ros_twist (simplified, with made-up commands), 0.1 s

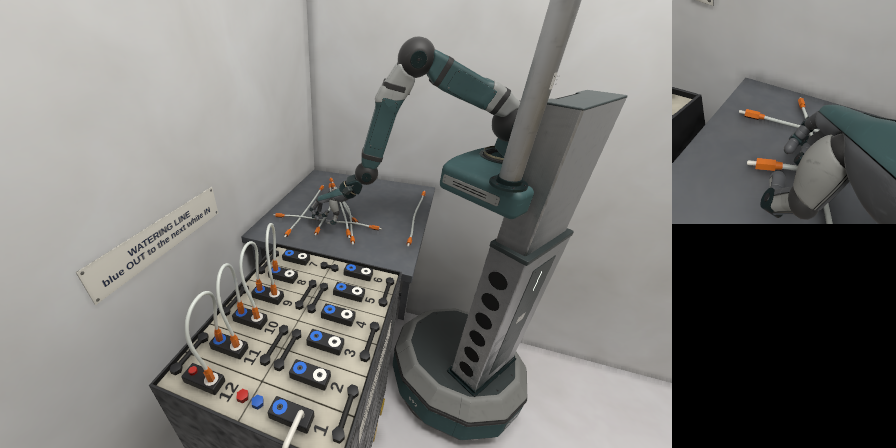R 387 463 874, -16 39 -91, 93 38 0, 16, tips 17 25 106, 17 69 108, 7 43 74. Base. Camera -427 950 1479, 70 -47 -54, -56 -83 -1

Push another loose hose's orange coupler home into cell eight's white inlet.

twist: {linear: {x: 0.003, y: 0.041, z: -0.035}, angular: {x: 0.00, y: 0.00, z: 0.05}}
gripper: {position: 0.016}
thumb: {thumb_x: 0.000, thumb_y: 0.000, thumb_z: 0.000}
index: {index_x: 0.000, index_y: 0.000, index_z: 0.000}
middle: {middle_x: 0.000, middle_y: 0.000, middle_z: 0.000}
cmd_vel: {linear: {x: 0.000, y: 0.000}, angular: {z: 0.00}}
